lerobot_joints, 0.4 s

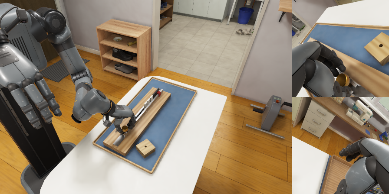R joints 94 63 -57 107 -102 93 -116, 503 -52 1236, 0 0 -100, 100 0 0, 96, tips 17 -13 122, 29 106 123, 6 107 125, -18 107 121. L joints 6 13 -29 109 -23 -114 94, 468 230 871, -1 -1 -100, -28 -96 2, 31, tips 17 -23 124, 26 -70 125, 6 -70 125, -13 -40 66. Torso joints 698. Base. Camera 908 -149 1541, -49 58 -65, 76 65 0
{"right_j1.pos": 94.3, "right_j2.pos": 63.1, "right_j3.pos": -56.5, "right_j4.pos": 107.4, "right_j5.pos": -101.9, "right_j6.pos": 92.6, "right_j7.pos": -116.1, "right_grip.pos": 100, "right_thumb_x.pos": 16.9, "right_thumb_y.pos": -12.7, "right_thumb_z.pos": 121.9, "right_index_x.pos": 29.1, "right_index_y.pos": 106.0, "right_index_z.pos": 123.5, "right_middle_x.pos": 5.6, "right_middle_y.pos": 107.0, "right_middle_z.pos": 124.6, "right_ring_x.pos": -18.0, "right_ring_y.pos": 106.8, "right_ring_z.pos": 121.1, "left_j1.pos": 5.5, "left_j2.pos": 12.9, "left_j3.pos": -28.8, "left_j4.pos": 108.9, "left_j5.pos": -23.3, "left_j6.pos": -114.4, "left_j7.pos": 94.2, "left_grip.pos": 32, "left_thumb_x.pos": 16.9, "left_thumb_y.pos": -22.6, "left_thumb_z.pos": 123.7, "left_index_x.pos": 25.6, "left_index_y.pos": -70.1, "left_index_z.pos": 124.8, "left_middle_x.pos": 5.6, "left_middle_y.pos": -70.1, "left_middle_z.pos": 124.8, "left_ring_x.pos": -13.1, "left_ring_y.pos": -40.2, "left_ring_z.pos": 66.4, "t1.pos": 698.5, "forward.pos": 0.0, "left.pos": 0.0, "turn_left.pos": 0.0}

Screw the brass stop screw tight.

{"right_j1.pos": 94.4, "right_j2.pos": 62.9, "right_j3.pos": -56.6, "right_j4.pos": 107.3, "right_j5.pos": -101.9, "right_j6.pos": 92.7, "right_j7.pos": -116.0, "right_grip.pos": 100, "right_thumb_x.pos": 16.8, "right_thumb_y.pos": -12.7, "right_thumb_z.pos": 121.9, "right_index_x.pos": 29.1, "right_index_y.pos": 105.9, "right_index_z.pos": 123.5, "right_middle_x.pos": 5.6, "right_middle_y.pos": 107.0, "right_middle_z.pos": 124.6, "right_ring_x.pos": -18.0, "right_ring_y.pos": 106.8, "right_ring_z.pos": 121.1, "left_j1.pos": 6.0, "left_j2.pos": -0.8, "left_j3.pos": -20.5, "left_j4.pos": 101.4, "left_j5.pos": -36.9, "left_j6.pos": -115.4, "left_j7.pos": 93.7, "left_grip.pos": 22, "left_thumb_x.pos": 17.0, "left_thumb_y.pos": -27.6, "left_thumb_z.pos": 123.5, "left_index_x.pos": 25.6, "left_index_y.pos": -65.5, "left_index_z.pos": 124.8, "left_middle_x.pos": 5.6, "left_middle_y.pos": -65.6, "left_middle_z.pos": 124.8, "left_ring_x.pos": -13.1, "left_ring_y.pos": -40.2, "left_ring_z.pos": 67.4, "t1.pos": 698.2, "forward.pos": 0.0, "left.pos": 0.0, "turn_left.pos": 0.0}
